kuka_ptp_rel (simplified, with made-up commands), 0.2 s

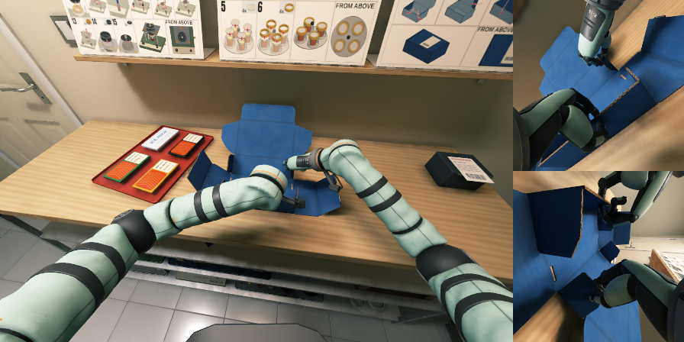R joints 43 35 -24 98 75 -68 -43, 595 -126 71, 67 -2 -75, 6 100 3, 0, tips 12 35 104, 20 45 105, 5 45 105. L joints 62 17 -55 104 66 -126 118, 471 -36 53, 0 -1 -100, -100 3 0, 0, tips 14 -31 90, 16 -44 88, 5 -38 53. Torso joints 246. Base. Head 0 39. Camera 142 -2 513, 70 0 -72, -1 -100 0

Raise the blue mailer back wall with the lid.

R: PTP_REL {A1 -6.23, A2 -0.30, A3 0.10, A4 5.87, A5 -7.69, A6 5.59, A7 -4.26}
L: PTP_REL {A1 0.08, A2 -0.03, A3 0.01, A4 -0.32, A5 -0.10, A6 0.33, A7 -0.28}
